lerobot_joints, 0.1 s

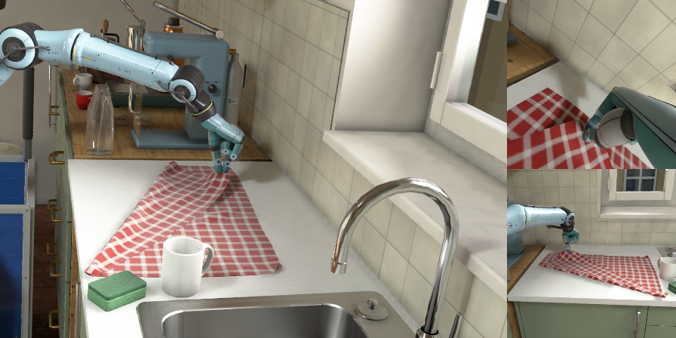R joints -66 20 17 62 20 47 -34, 515 774 58, 0 -1 -100, -2 100 -1, 0, tips 18 48 149, 19 64 150, 8 53 74, -12 51 67, -26 50 61. Camera 2249 284 711, -89 30 -34, 28 95 11
{"j1.pos": -66.0, "j2.pos": 20.1, "j3.pos": 17.4, "j4.pos": 62.5, "j5.pos": 20.2, "j6.pos": 47.1, "j7.pos": -34.4, "grip.pos": 0, "thumb_x.pos": 17.6, "thumb_y.pos": 47.7, "thumb_z.pos": 149.3, "index_x.pos": 19.3, "index_y.pos": 63.8, "index_z.pos": 150.2, "middle_x.pos": 7.7, "middle_y.pos": 53.3, "middle_z.pos": 74.2, "ring_x.pos": -11.8, "ring_y.pos": 51.0, "ring_z.pos": 66.7, "little_x.pos": -26.1, "little_y.pos": 49.8, "little_z.pos": 60.5}

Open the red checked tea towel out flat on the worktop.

{"j1.pos": -66.0, "j2.pos": 20.2, "j3.pos": 17.4, "j4.pos": 62.4, "j5.pos": 20.2, "j6.pos": 47.2, "j7.pos": -34.4, "grip.pos": 0, "thumb_x.pos": 18.6, "thumb_y.pos": 63.9, "thumb_z.pos": 143.7, "index_x.pos": 21.2, "index_y.pos": 49.3, "index_z.pos": 145.3, "middle_x.pos": 7.2, "middle_y.pos": 53.0, "middle_z.pos": 75.0, "ring_x.pos": -12.5, "ring_y.pos": 51.0, "ring_z.pos": 67.0, "little_x.pos": -25.3, "little_y.pos": 49.0, "little_z.pos": 61.1}
